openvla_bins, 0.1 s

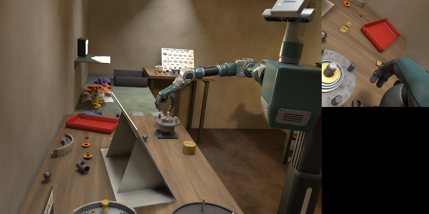R 22 11 1471, -10 95 28, -99 -6 -15, 39, tips 15 20 124, 24 74 125, 6 74 125, -10 40 66, -21 39 59. Base. Camera 555, 8 -95 -29

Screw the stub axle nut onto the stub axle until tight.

127 139 134 128 130 129 105 128 128 128 128 128 128 128 128 128 128 128 128 128 128 128 128 128 128
